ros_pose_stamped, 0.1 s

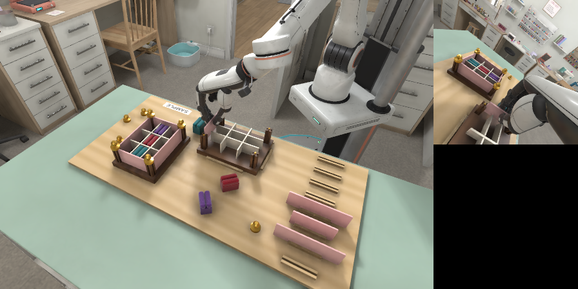R 636 125 105, 4 -5 -100, 67 -74 6, 0, tips 21 56 176, 33 76 178, 8 76 178, -15 61 80, -31 59 76. Camera 853 740 632, -25 -67 -70, -94 35 1
pose: {position: {x: 0.6356, y: 0.1246, z: 0.1051}, orientation: {x: 0.932, y: 0.360, z: 0.010, w: 0.031}}
gripper: {position: 0.0000}
thumb: {thumb_x: 0.0211, thumb_y: 0.0555, thumb_z: 0.1760}
index: {index_x: 0.0330, index_y: 0.0757, index_z: 0.1778}
middle: {middle_x: 0.0083, middle_y: 0.0759, middle_z: 0.1780}
ring: {ring_x: -0.0148, ring_y: 0.0614, ring_z: 0.0797}
little: {little_x: -0.0312, little_y: 0.0588, little_z: 0.0757}

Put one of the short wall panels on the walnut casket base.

pose: {position: {x: 0.6356, y: 0.1242, z: 0.0919}, orientation: {x: 0.932, y: 0.361, z: 0.010, w: 0.030}}
thumb: {thumb_x: 0.0226, thumb_y: 0.0688, thumb_z: 0.1713}
index: {index_x: 0.0315, index_y: 0.0688, index_z: 0.1752}
middle: {middle_x: 0.0083, middle_y: 0.0694, middle_z: 0.1753}
ring: {ring_x: -0.0150, ring_y: 0.0616, ring_z: 0.0789}
little: {little_x: -0.0302, little_y: 0.0588, little_z: 0.0764}
